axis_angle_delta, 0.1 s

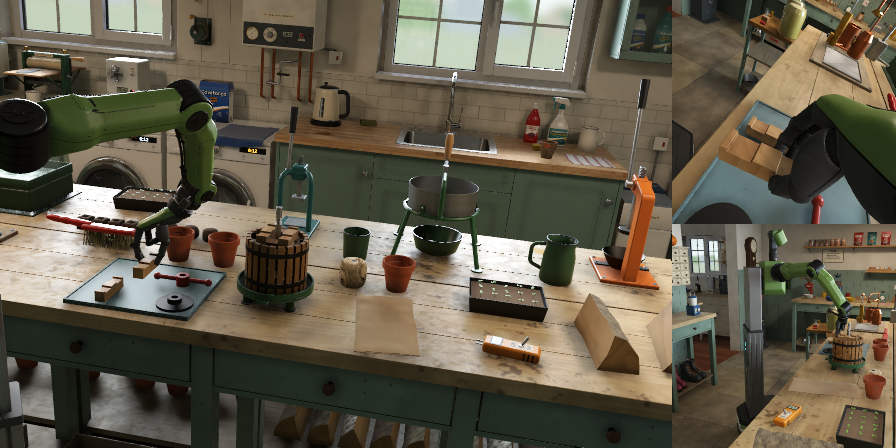R 361 -454 108, -15 12 -98, 60 80 1, 21, tips 15 29 124, 24 65 125, 7 65 125, -10 43 56. Base. Camera -1205 -116 766, 83 -45 -33, -46 -89 7

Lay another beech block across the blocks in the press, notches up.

position: -0.3 0.1 1.1; rotation: -0.97 -0.22 -0.07 0.7; gripper: 0.6; thumb: 0.2 1.5 -0.4; index: -0.1 -0.7 -0.2; middle: -0.1 -0.8 -0.3; ring: 0.0 0.0 0.0
